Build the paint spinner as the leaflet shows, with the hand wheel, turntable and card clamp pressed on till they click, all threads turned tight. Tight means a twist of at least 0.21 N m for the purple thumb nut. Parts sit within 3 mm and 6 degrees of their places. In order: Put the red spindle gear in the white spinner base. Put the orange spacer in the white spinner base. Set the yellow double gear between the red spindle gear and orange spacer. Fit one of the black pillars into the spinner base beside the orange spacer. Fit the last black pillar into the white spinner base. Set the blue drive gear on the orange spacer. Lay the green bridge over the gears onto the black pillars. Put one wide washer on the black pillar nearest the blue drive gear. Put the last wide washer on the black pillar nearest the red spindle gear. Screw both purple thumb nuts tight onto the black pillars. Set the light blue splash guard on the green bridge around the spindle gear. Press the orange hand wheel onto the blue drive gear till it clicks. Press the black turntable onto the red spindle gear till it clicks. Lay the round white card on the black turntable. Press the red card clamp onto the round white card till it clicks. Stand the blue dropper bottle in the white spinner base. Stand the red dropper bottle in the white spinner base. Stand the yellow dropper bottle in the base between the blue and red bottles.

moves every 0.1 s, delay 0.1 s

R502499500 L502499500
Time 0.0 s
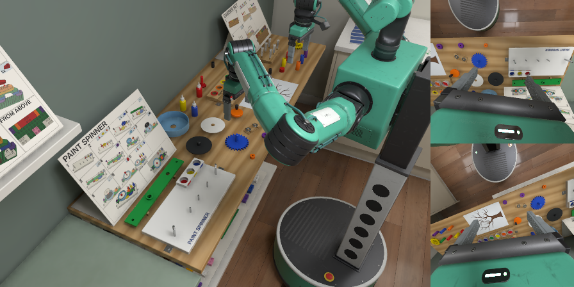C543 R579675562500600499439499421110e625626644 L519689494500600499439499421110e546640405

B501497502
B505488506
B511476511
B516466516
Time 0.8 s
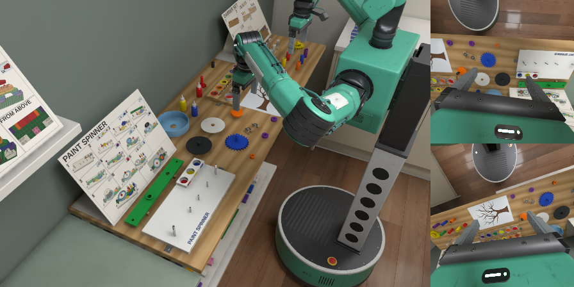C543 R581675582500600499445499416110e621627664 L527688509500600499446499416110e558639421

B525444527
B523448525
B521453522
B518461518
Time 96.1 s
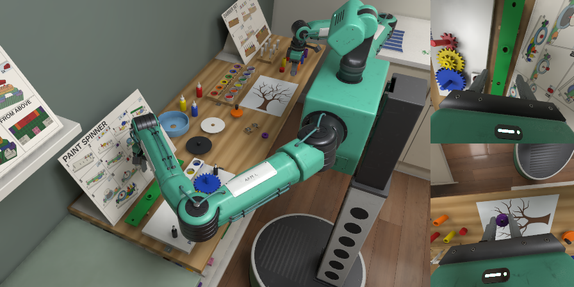C543 R593734625499600500464500407027e687679633 L446739464500600499409500541065e491687384

L500536500
L501535500
L501531499
L501524499e500504501
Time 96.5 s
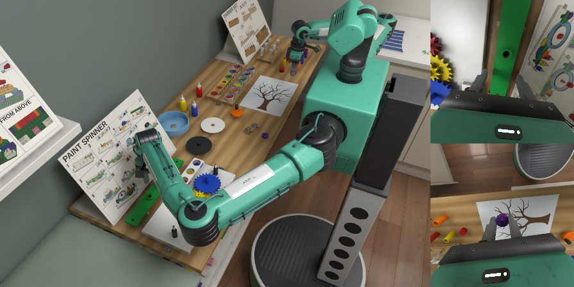C543 R593734625500600500464500407027e687679633 L445754464500600499409501541065e491692384

L501516500e499502502
L501506500
hold
hold
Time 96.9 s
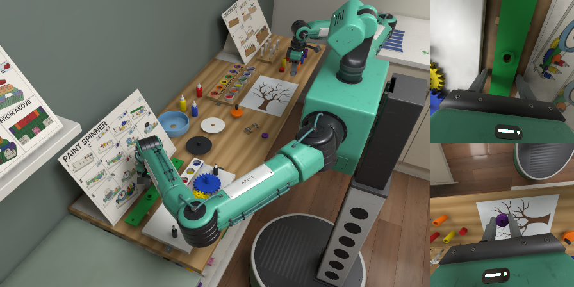C543 R593734625500600500464500407027e687679633 L446760464500600499409500541065e491694385

L500499499500500500460
L500499499500500500460
L501499500500500500460
L501499500500500500490
L501499499500500500490
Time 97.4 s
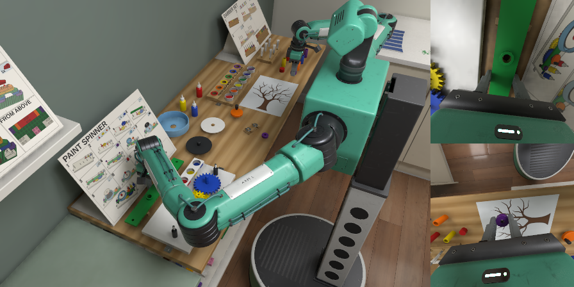C543 R593734625500600500464500407027e687679633 L445760464500600499409501541047e491694385

L501499499500500500490
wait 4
L501487499
L502474499
L506461497
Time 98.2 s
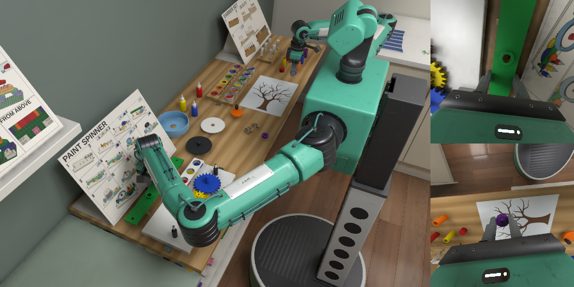C543 R593734625500600500464500407027e687679633 L445757464500600499409501541047e491693384

L513454495
L525457489
L536467484
L545481481500501499500
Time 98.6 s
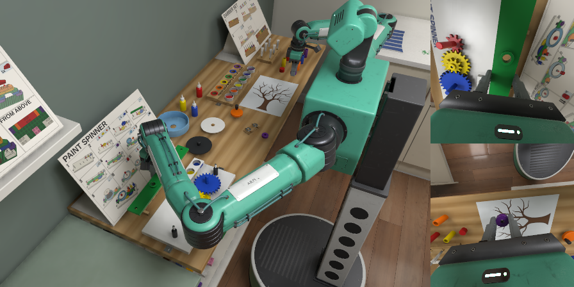C543 R593734625500600500464500407027e687679632 L453739461500600499409500541047e494688379

L549492479e523491472
L547499480500501499500
L543502483
L533503487
